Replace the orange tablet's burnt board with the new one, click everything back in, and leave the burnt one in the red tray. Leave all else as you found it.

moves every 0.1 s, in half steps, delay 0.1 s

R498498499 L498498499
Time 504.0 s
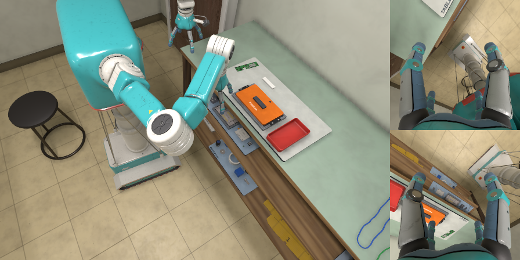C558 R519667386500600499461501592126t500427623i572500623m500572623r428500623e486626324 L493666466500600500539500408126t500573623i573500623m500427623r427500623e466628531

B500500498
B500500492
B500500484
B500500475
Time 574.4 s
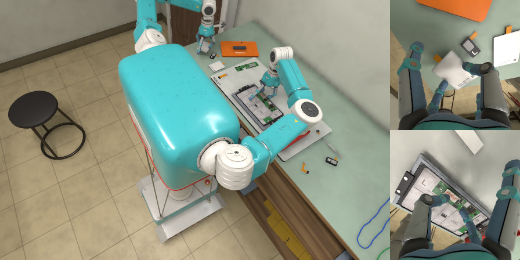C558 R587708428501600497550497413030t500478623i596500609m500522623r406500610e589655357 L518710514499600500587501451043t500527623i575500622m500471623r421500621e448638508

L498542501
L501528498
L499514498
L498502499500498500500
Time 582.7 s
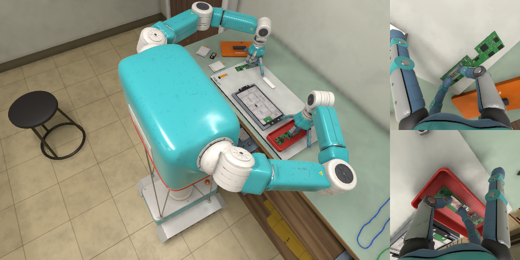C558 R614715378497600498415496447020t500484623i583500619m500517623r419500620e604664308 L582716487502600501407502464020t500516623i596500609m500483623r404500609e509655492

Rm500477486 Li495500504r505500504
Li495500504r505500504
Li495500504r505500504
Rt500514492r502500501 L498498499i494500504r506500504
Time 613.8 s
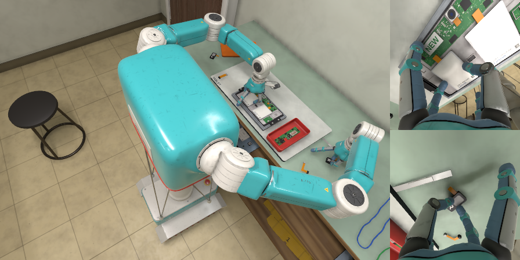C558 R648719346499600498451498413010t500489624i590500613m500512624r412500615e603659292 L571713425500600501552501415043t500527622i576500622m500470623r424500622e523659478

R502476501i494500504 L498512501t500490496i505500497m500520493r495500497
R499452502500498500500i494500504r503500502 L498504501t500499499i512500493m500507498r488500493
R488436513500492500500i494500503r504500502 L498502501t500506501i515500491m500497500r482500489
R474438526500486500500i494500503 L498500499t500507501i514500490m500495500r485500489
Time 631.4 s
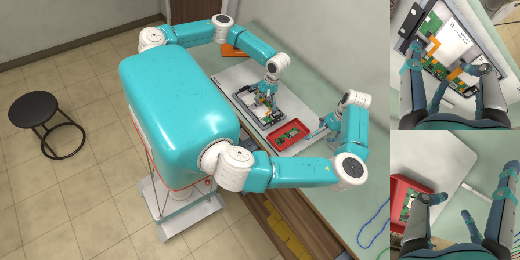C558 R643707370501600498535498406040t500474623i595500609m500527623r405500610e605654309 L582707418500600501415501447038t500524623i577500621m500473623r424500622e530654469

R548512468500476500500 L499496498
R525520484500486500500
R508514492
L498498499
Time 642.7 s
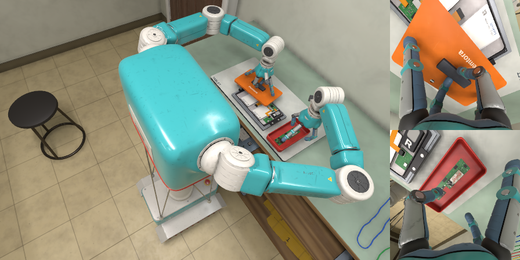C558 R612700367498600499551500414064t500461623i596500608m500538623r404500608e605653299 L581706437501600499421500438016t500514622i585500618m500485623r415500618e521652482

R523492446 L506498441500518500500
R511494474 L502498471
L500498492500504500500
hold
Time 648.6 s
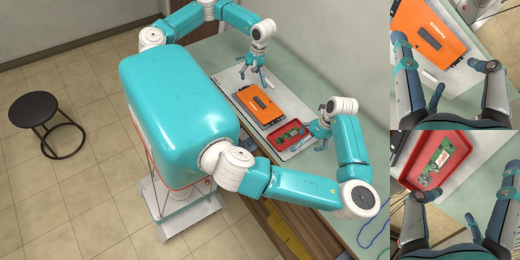C558 R616699358498600498551500414064t500461623i596500608m500538623r404500608e603651288 L564684434502600500415502448063t500538623i595500610m500461623r404500608e516640487

done
